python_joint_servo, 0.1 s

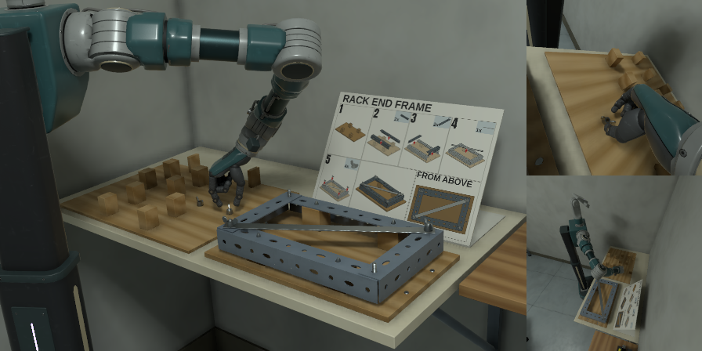R joints 61 78 -102 103 -59 45 84, 335 -283 29, -1 0 -100, -7 100 0, 14, tips 15 26 124, 15 67 125, 7 44 74, -10 41 66, -21 39 59. Torso joints 805. Base. Camera -1122 -646 633, 92 17 -34, 15 -99 -7
arm.servo_j([1.065, 1.369, -1.786, 1.795, -1.029, 0.791, 1.466])
arm.gripper.move(0.014)
arm.move_thumb(0.015, 0.026, 0.124)
arm.move_index(0.015, 0.067, 0.125)
arm.move_middle(0.007, 0.044, 0.074)
arm.move_ring(-0.010, 0.041, 0.066)
arm.move_little(-0.021, 0.039, 0.059)
torso.move(0.805)
base.move(0.000, 0.000, 0.000)

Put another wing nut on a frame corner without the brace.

arm.servo_j([1.040, 1.347, -1.790, 1.766, -1.016, 0.770, 1.438])
arm.gripper.move(0.015)
arm.move_thumb(0.016, 0.026, 0.125)
arm.move_index(0.014, 0.068, 0.125)
arm.move_middle(0.006, 0.044, 0.075)
arm.move_little(-0.021, 0.040, 0.059)
